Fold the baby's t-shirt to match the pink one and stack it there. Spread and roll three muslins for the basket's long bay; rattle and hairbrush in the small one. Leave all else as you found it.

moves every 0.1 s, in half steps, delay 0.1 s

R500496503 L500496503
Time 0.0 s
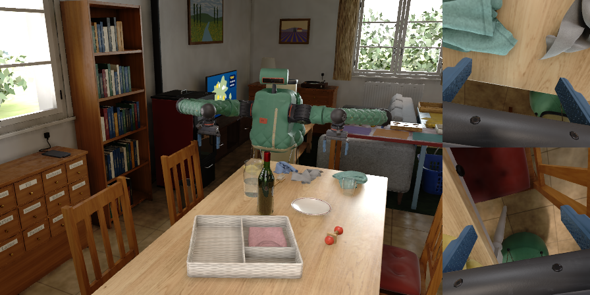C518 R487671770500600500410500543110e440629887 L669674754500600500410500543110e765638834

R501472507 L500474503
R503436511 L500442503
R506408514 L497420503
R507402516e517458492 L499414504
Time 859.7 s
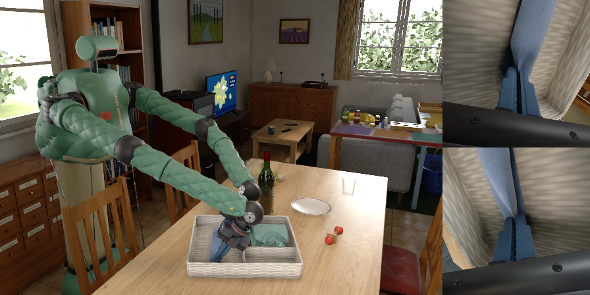C518 R503705540446584502584554498002e419611578 L504705584446584502416445502002e484621695

hold
hold
R499498504 L503500506
R501498504501500501510 L504500504500500500510
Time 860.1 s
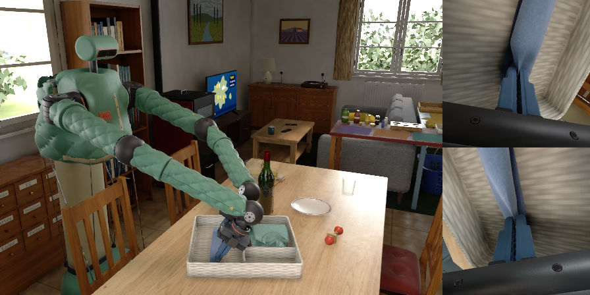C518 R503705540446584502584554498002e419611578 L504705584445584502416445502002e484621695

R497496506501500501506 L501498504500500500506
R490494507499500501507 L496494504500500500509
R486490503 L494492506
R489490503499500499511 L494492506500500497511
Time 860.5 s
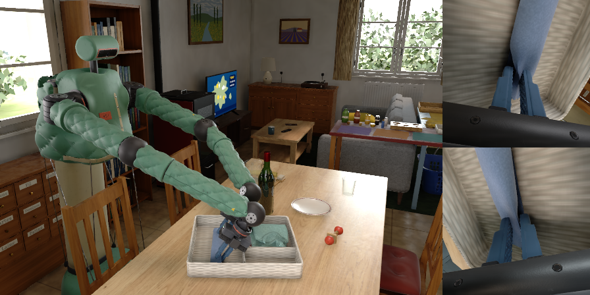C518 R504706540445584503584555498012e420613580 L505706584445584502417445502011e483622694

R497490503499500493500 L504492504499500493500
R508490506499498487504 L511490503500500489504
R514486503499500484500 L516486501499500484500
R514480500499500482504 L514482503499500482504e490484479
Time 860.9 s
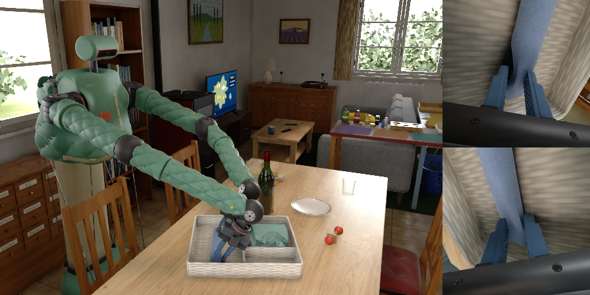C518 R504705540449586501586551498022e418610576 L506705584449586502414449502022e484620696

R510474501500500477500 L511474503500500477500
R503470503500500475504e477476475 L503468503500500475504
R499466501499500473500e470476467 L500466503499500473500
R500458503499500473500e467480467 L500460503499500473500
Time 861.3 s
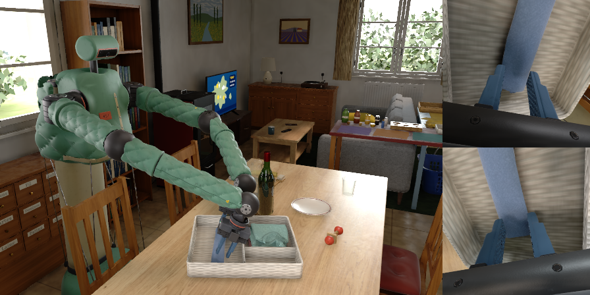C518 R507701539463593501593537498029e410601567 L508701583463593502407463502030e489611699

R500440503501500470500e456470462 L503440503499500470500
R501416504500500466503 L503416503499500467503
R500400503499502465500 L500402503500500466500
R500404503500502466500e446464466 L500408503499500467500e497430492
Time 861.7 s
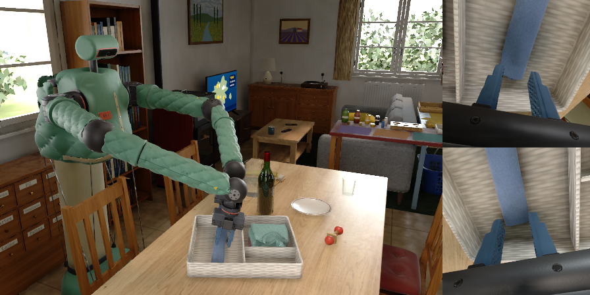C518 R507689539485599500599515498032e396589555 L509689583485599501401485503033e493595703

R500440503501500479500 L501442504500500480500e490462484
R500478503 L501478504
L503500503500500500500
hold
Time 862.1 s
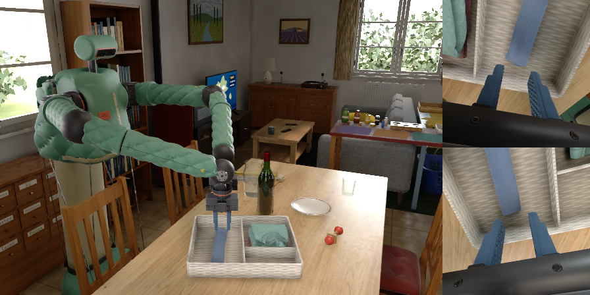C518 R507676540501600500600499498032e386581548 L508676584500600501400500503033e493583705

hold
L494492503
R493490504 L494490503
R494490503 L494490503
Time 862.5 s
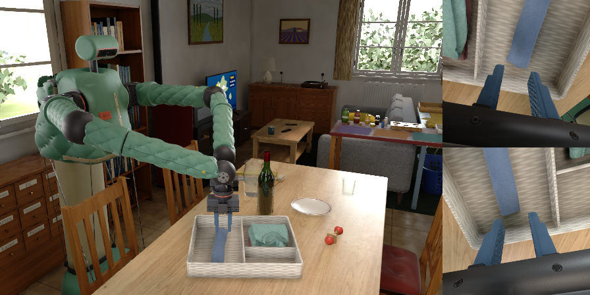C518 R508677539500600500600500498032e385581548 L509677583500600500400500503033e494583705

R497494503
hold
hold
L497496503
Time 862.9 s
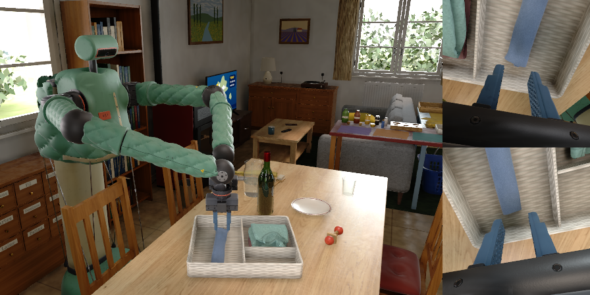C518 R507676539501600500600500498032e385581548 L508676583500600500400500503033e494582705

hold
R494492506 L496492507
R493488510 L492490511
R489482520500498500500 L484482521500498500500
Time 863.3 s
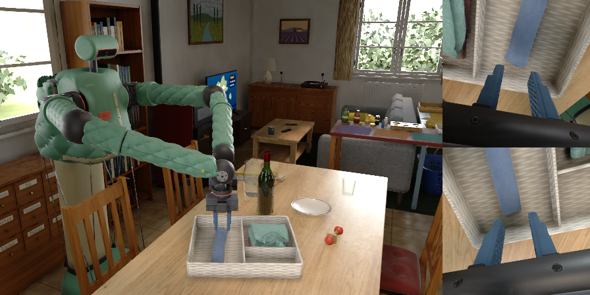C518 R507676540500600500600500498032e385580548 L508676583500600500400500503033e494582705

R483474528500496500500 L476476530500496500500
R475466540499494501500 L469466540500492500500e508486520
R472460548499492501500 L460460548500492500500e510476527
R470454558500490500500 L456454558500492500500e513470535
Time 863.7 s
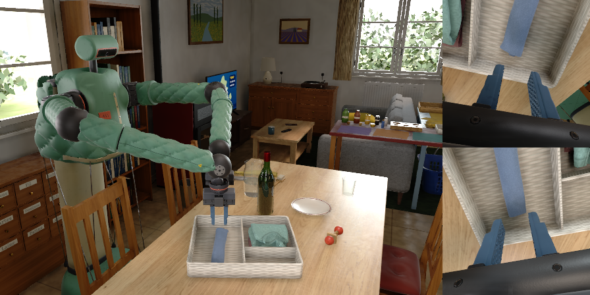C518 R504672545500600500600500500032e381577546 L503672589500600500400500499033e496577711

R470454561500490500500 L455456562501490501500e513474538
R473454564500490500500 L456456564501488501500e513476541
R475458568501488501500 L455458565501488501500e511476542
R476460566501488501500 L459460564501488501500e510478541
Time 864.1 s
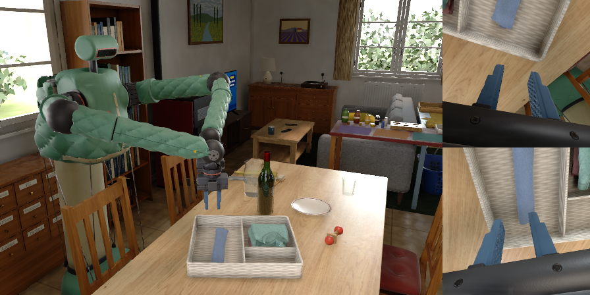C518 R498662558501600500600499508032e375570544 L494662601501600500400501492033e500567723

R475462568501488501500 L459460566500488500500e510476544
R477462568500488500500 L459462566500488500500e508478542
R480464571500488500500 L460462568500488503500e507478544
R483464574500486500500 L462464569500488503500
